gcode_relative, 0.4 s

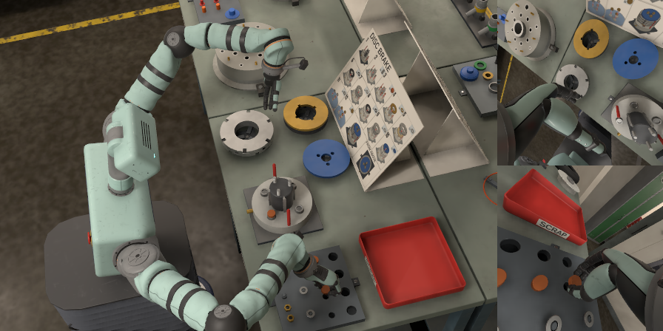R 541 -317 939, 0 0 -100, 83 -55 0, 18, tips 13 25 104, 17 55 105, 3 56 105. L 522 168 1149, -26 -68 -69, 4 -72 69, 81, tips 13 11 103, 18 -89 104, 3 -90 105. Base. Camera 281 -1041 2545, 8 59 -80, 97 -22 -7

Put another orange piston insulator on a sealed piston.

T1 G91 G1 X-0.3 Y65.8 Z47.6 A0.0 B0.2 C-2.4 S3.1
T1 M100 (middle) -0.2 0.9 1.0
